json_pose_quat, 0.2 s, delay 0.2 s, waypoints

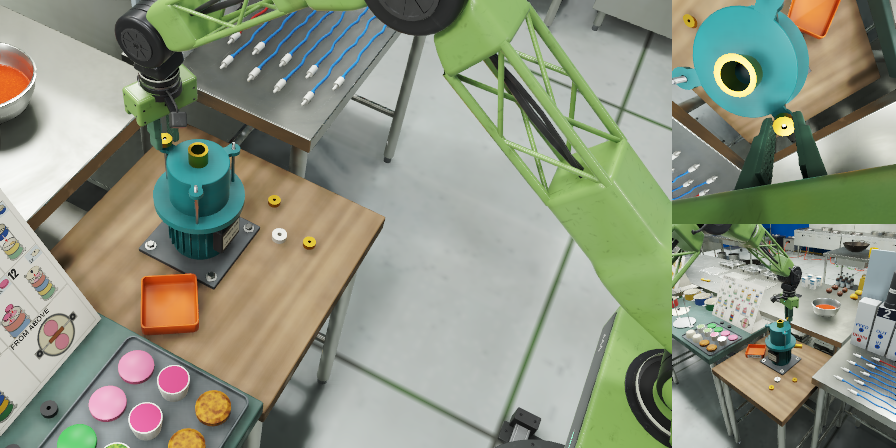R 988 3 235, -1 0 -100, 35 94 0, 23. Base. Camera 418 722 1190, 19 -59 -78, -88 -45 12
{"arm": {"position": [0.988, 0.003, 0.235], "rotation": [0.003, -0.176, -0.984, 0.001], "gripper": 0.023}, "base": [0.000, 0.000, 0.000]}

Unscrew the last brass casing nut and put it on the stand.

{"arm": {"position": [0.988, 0.002, 0.234], "rotation": [0.001, 0.292, -0.956, -0.001], "gripper": 0.000}}
